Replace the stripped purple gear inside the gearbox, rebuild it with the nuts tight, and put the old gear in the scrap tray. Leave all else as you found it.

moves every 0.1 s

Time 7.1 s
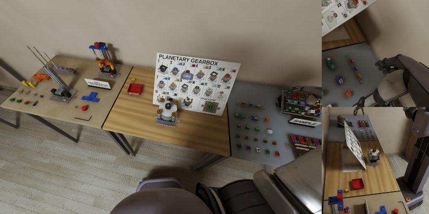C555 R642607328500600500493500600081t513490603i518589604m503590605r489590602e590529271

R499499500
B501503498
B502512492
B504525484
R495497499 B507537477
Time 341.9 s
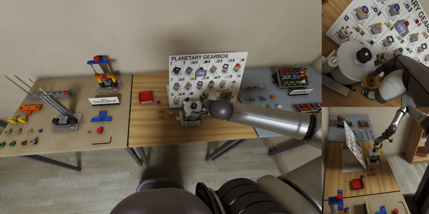C555 R554633333500600500514500599017t512519605i512560606m505536562r492534555e606560267

hold
hold
hold
Rt500505500i500493500
hold
Rt500505500i500493500
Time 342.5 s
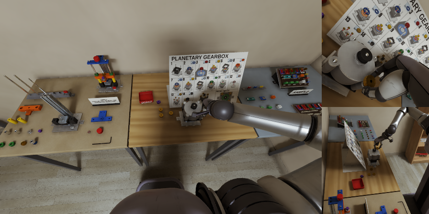C555 R554633333500600500512500599012t512522605i512556606m505536562r492534555e606560265

Rt501501499i501497499
Rt501506499i501493498m500501499r500500499
Rt501510497i502489496m500500497r500500497
R499500499499514500500i502489497
R499500499499537500500t501511497m500500497
R499500499500559500500t501510498i501489497m500500497r500500498
R499500500500571500500r500500498
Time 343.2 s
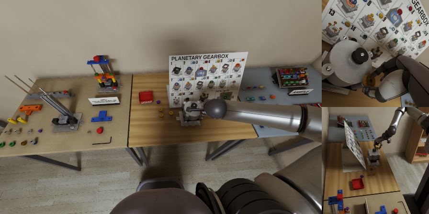C555 R554633333500600499544501590011t512523604i513555605m505537558r492534552e601556274

R499500500501576499500m500500497r500500498
R499500500501578499500e457499549
R499500499501578499500m500500497r500500498
R499500499500578499500
R498500499500578499500
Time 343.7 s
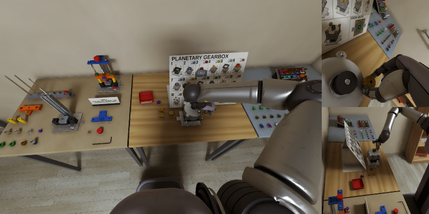C555 R555633333500600500600500501011t511521605i513554605m505537554r492534549e585554294

R498500499500578499500t503511497i501491498m500501499r500501498
R499500500500578500500
R499500500500578500500
R500500500500578500500
R500500500500578500500t503510498m500501499r500501499
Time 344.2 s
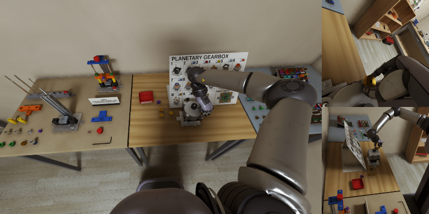C555 R554633332500600500554500416011t512522604i512555606m505537553r492535547e580560298

R500500500500578500500e522513485
R500500500500579500500
R500500500500579500500
R501500500500579500500
R501500500500578500500
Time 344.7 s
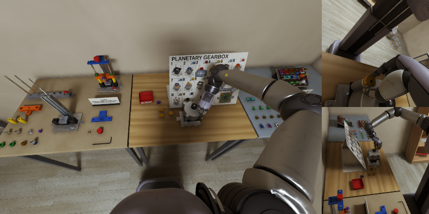C555 R554633332500600500448500415012t512522604i512555606m505538552r492535547e592564289

R501500499500578500500
R501500499501579500500
R501500499501579500500
R500499499501565501500
R499499499501541502500
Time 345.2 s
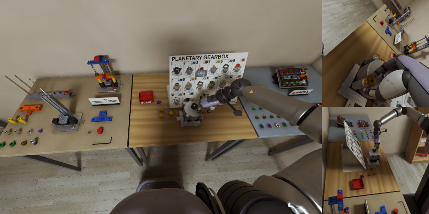C555 R555633333502600499401502510011t512523604i512556606m505538552r492535547e606565268

hold
hold
hold
hold
R499500499501494500500t502507499i501491498r500501500
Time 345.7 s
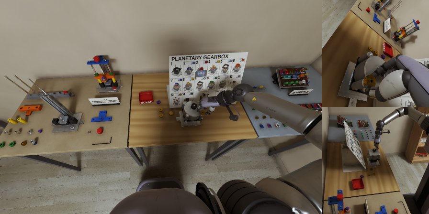C555 R554633333500600499406500535011t512523604i512556606m505538552r492535547e607566264

R499500499501485499500t501502499i501497499r500501500
R500498499500465499500t500499500i500501500r500499500
R500495499500446499500t500498500i500502500r500499500e482495538
R499493500500432500500t500496500i500503500
R498493500500426501500t500496500i500503500
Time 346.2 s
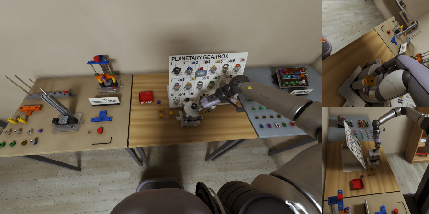C555 R555632332501600500402501482015t512521604i512560606m505538552r492535547e602564275

R498494500500424501500
R498496500499424501500m500499502r500500502
R498498499499424500500i500500499m500498506r500499504
R499499499499424500500m500498506r500500506
R499499499499424500500i500499499m500499506r500500505
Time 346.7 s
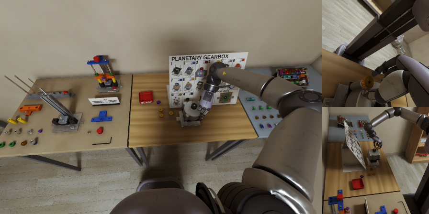C555 R554631332500600500471500404017t512519604i512561605m505536557r492534550e587562293

R499498499499424500500m500500505r500499505
R499498500500424500500
R499499500500424500500e488482505
R500499500500424500500r500500501
R499499499500424499500
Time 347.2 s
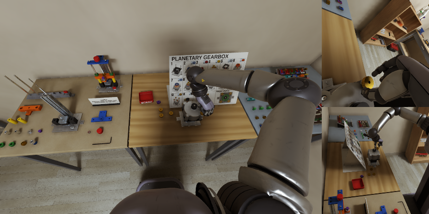C555 R555631333499600500572500430017t512519604i512561605m506536562r492534555e580556298

R499498499500424499500
R499499499500424500500
R499499499500424500500
R498499499500424500500
R498500499500424500500e541501458
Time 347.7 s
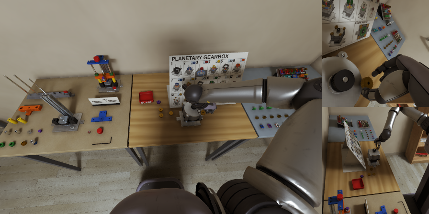C555 R555631333499600500595501532017t512519604i512561605m506536562r492534555e588550290

R498502499500424499500
R498504499501424499500
R497505499501428499500
R497504499501448499500e528524456
Re516517474
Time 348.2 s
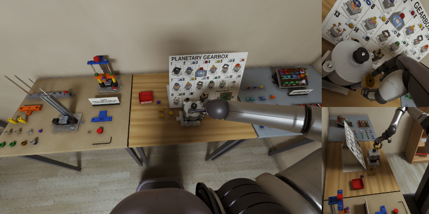C555 R554633333500600499522501598017t512519604i512561605m506536562r492534555e604556269

R498500500501489500500
hold
hold
hold
hold
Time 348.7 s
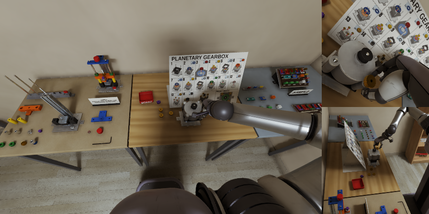C555 R554633333500600500512500599017t512519604i512561605m506536562r492534555e606559266

Rt500504500i500496500
hold
Rt500504500i500496500
Rt500504500i500496500
Rt501508498i502492498
Rt503526490i505475490m500500498r500500498
Rt506539478i508462477m500500497
Rt506540477i508462476r500500497
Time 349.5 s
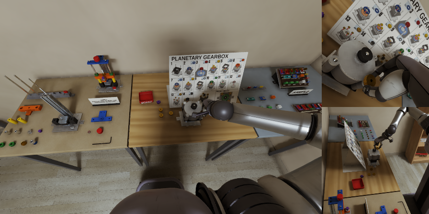C555 R554633333500600500513500599009t512524604i513555604m506536560r492534554e606559266

R499499500500512500500i508462477m500500497
R499499501500534500500t505534483i507467483m500500497r500500498
R498500501500554500500t505532485i506468484r500500498
R498500501500565499500t504525490i504475490m500500497r500500498
R499500501500570499500t503518494i503483494r500500498
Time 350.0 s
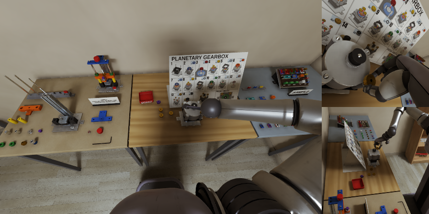C555 R555633333500600499558501581009t512524604i513555605m506536556r492534551e598553279

R499500501501571499500t503514496i502487497m500500498r500500498
R499500500501572499500t503514496m500500498r500501498
R499500500500572499500t504516495r500501498
R499500500500572500500t504517495i502486496m500501498r500501498e476515524
R499500500500571500500t504518494i502486495
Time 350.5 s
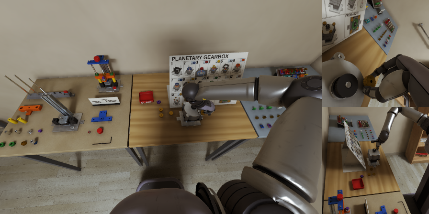C555 R555633333500600500600500493010t511523604i513555605m506537553r492535548e583553295

R500500500500571500500t505519494i502485495m500501499r500501499
R500500500499572500500i502484494
R500500500499572500500t506522493i503482494
R500500500500572500500t506522492i503481493r500501500
R500500500500572500500
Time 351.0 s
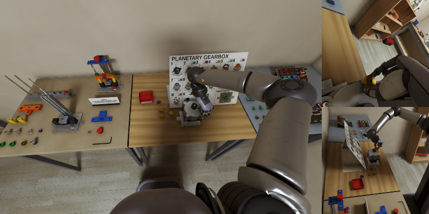C555 R554633332500600500546500411010t511523604i514555605m506538552r492536547e580559298

R501500500500572500500
R501500500500572500500
R501500499500572500500
R501499499501572501500
R501499499501572501500
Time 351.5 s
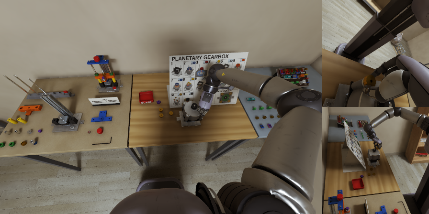C555 R554633332501600500448500414010t512523604i513555605m506538552r492536547e589562291

R501499499500568501500t505520493i502482493
R500499499500559501500
R500499499500551501500i503483494
R500499500501546500500
R500499500501544500500t508521493
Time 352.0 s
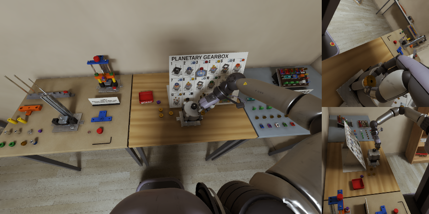C555 R554633333501600499402501480010t510524604i513555605m506538552r492536547e601563276

R500499499501543501500i503482493
R500499499501543501500t510522493i502481493
R500499499501543501500
R500499499501536501500t511523491i502479491
R499499499501523501500i503480492
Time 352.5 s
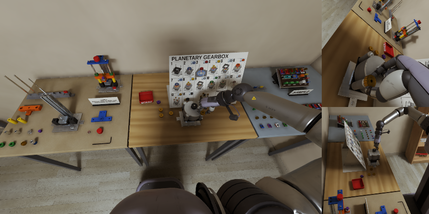C555 R554633333501600499408501538009t509524604i513555605m506538552r492536547e607565264

Rt512521492i503481493
Rt512520493i503483494
Ri502482494
Rt512520493i502483494
Rt510515496i502487496
Rt504505499i501495499
R499499497t500499500i501501500
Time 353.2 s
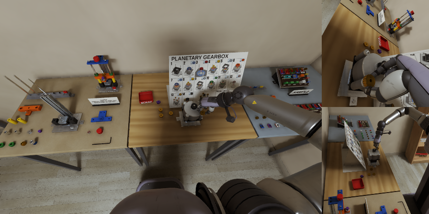C555 R554633333500600499412500547010t508523604i513555605m506538552r492536547e608565262

Rt500498500i500502500
Rt501497500i500503500
Rt501496500i500504500
Rt503494500i500506500m500499504r500499504
Rt503495500m500499505
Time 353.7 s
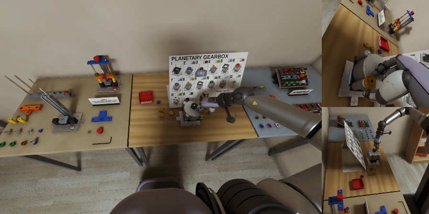C555 R554633333500600500412500547019t510518604i513561605m506537554r492536549e608565262

Rt503497500i499502500r500499504
Rm500500505r500499504
Rm500500505r500499504
hold
R499497500m500500503r500499502
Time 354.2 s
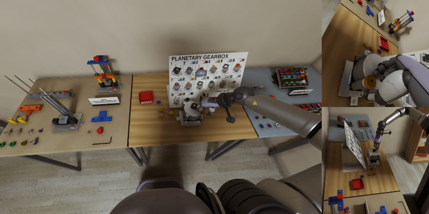C555 R554633333500600500412500547021t512516604i512562605m506536561r492534554e608565262

R499487500500495499500
R498475501500486499500t501500500
R492470504500466499500e491489523
R483472507500447500500e480484544
R474482511499433501500
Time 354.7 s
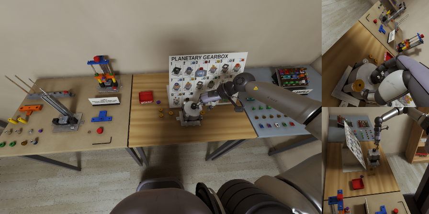C555 R552624334502600500400502508021t512516604i512562605m506536562r492534555e605562268

R467491514499427501500
R463498515500426501500
R462503515500425501500
R462506514500425501500
R463507514499425501500
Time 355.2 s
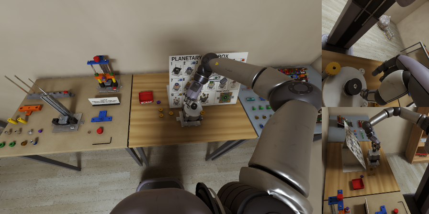C555 R538625340501600500445501416021t513516604i512562605m506536562r492534555e582559297

R463508513499425500500
R464508513499425500500
R465510513500426500500
R467514512500426500500
R471520511500426500500
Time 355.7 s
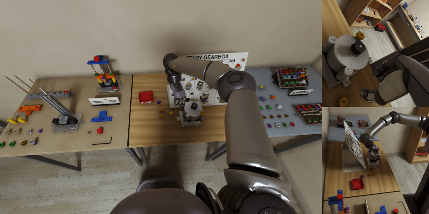C555 R524630346500600500548500412021t513516604i512562605m506536562r492534555e553562309

R476525509500425500500
R483530506500425500500
R489534504500425500500
R494535501500426500500
R497535500500428500500
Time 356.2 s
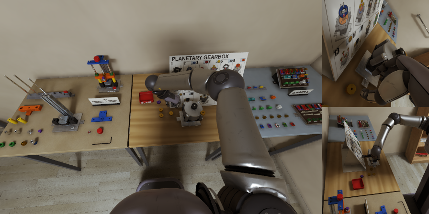C555 R519643349500600500600500500021t513516604i512562605m506536562r492534555e546562310

R498531498500436500500
R498526498500448500500
R499516498500467500500
R499508498500483500500
R499502499
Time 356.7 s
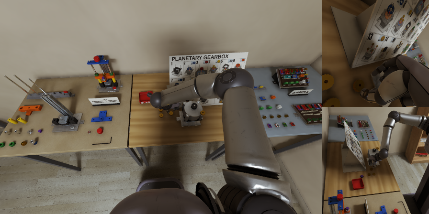C555 R518652349500600500584500555021t513516604i512562605m506536562r492534555e550560309

hold
hold
R499510499
R499520499
R499525499
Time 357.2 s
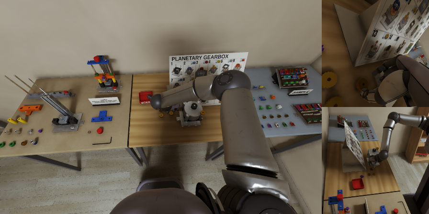C555 R518656349500600500583500556021t513516604i512562605m506536562r492534555e550562310

R499522499
R499514499
hold
hold
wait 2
Rt500504500i500495500
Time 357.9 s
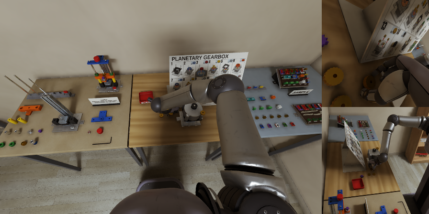C555 R518661348500600500583500556021t513516604i512562605m506536562r492534555e548566310

hold
hold
Rt500503500i500495500
Rt500503500i500495500
hold
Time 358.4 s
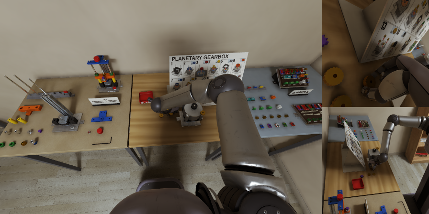C555 R518660348500600500583500556014t513520604i512557605m506536562r492534555e548566310

Rt500499500i500499500
Rt500503500i501496499m499500499
Rt500506499i501494498m500500497r500500498
Rt501507499i501493498
R499493499m500500497r500500497
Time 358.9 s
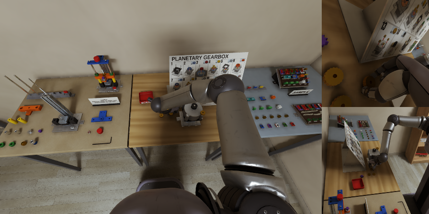C555 R518660348500600500583500556012t513520604i513554605m506536560r492534554e548566310

R499482499500499500500t501507499m500500497
R499467499500491500500r500500498e515476496
R499453499500478500500m500500497r500500498e524464492
R502443499500467500500e536454485
R508439499500461500500
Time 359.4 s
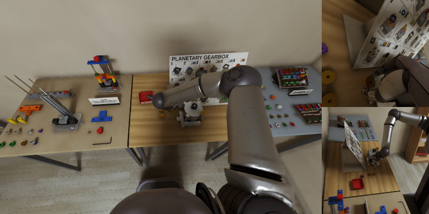C555 R518647349500600500571500571012t513521604i513554605m506537556r492534551e555555308

R517445499500461500500m500501499r500501498
R526456501500463500500
R531469501500468500500
R532480501500473500500
R528489501500479500500
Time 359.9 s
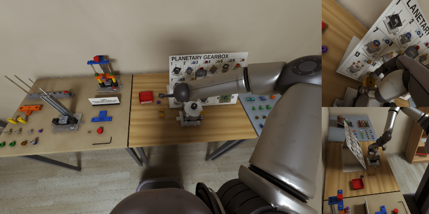C555 R528630349500600500527500596012t513521604i513554605m506537555r492535549e576542296

R522495500500484500500
R515498500500490500500
hold
hold
hold
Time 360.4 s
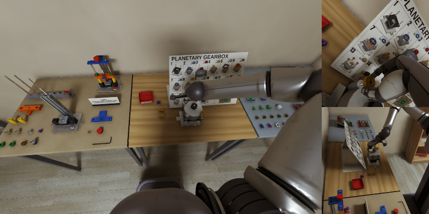C555 R534629350500600500513500599012t513521604i513554605m506537555r492535549e583542290

hold
R499503501
R500506501
R499509501
R499509501
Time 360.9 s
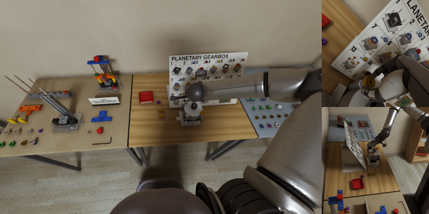C555 R535631350500600500513501599012t513521604i513554605m506537555r492535549e583543291

hold
hold
hold
R500500499501510499500
R499500498501522499500e490503509
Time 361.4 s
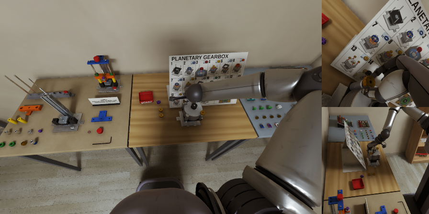C555 R535632350500600500515500599012t513521605i513554605m506537555r492535549e582544292

R499499498501541499500
R499499499500557500500
R499499499500568500500
R499500499500573500500
R499500499501574500500i500495499r500501500
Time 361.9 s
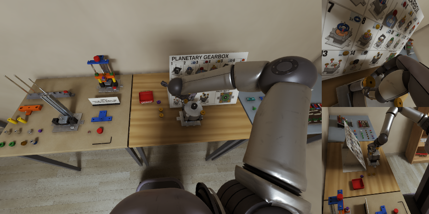C555 R535632350500600500581500559013t512520605i513554605m506537555r492535549e569546301

R499500498501575499500
R499499498500575500500
R499500499500575500500
R498500499500574500500
R498500499500574500500t503507498
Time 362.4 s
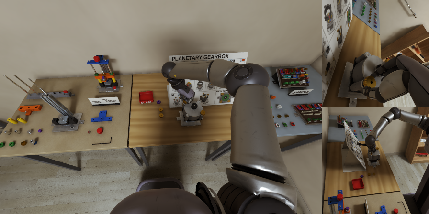C555 R535632350500600501585500447012t511521604i513555605m506537555r492536549e556555308

R498500499500575500500
R499500499500575500500
R499499500500575500500
R500499500500574500500
R500499500500575500500
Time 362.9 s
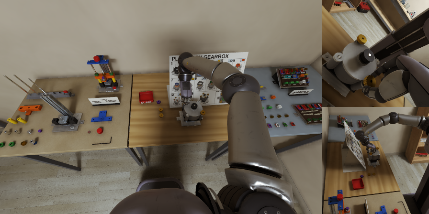C555 R535632350501600500494500400012t513522604i512555605m506537555r492536549e557565309

R500500500501575500500
R500499500501575500500
R500499500501575501500
R500499500500575501500t502504499
R500499500501576501500
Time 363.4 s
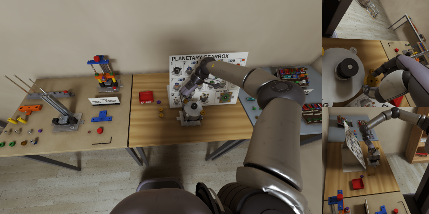C555 R535632350501600500409501458011t513523604i512556606m506537555r492536549e578562300

R500499500501576501500
R499499499501571501500t500503500
R499499499501551502500
Ri501492498
Rt500504499
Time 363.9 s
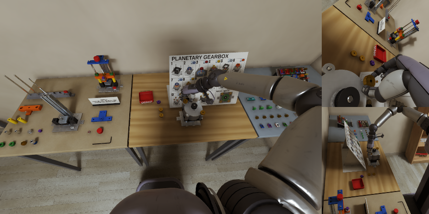C555 R535632350500600499406500533012t514522604i512556605m506537555r492536549e591555289

R499499499501503500500
hold
hold
hold
R500499499500494500500t500502499i500496499
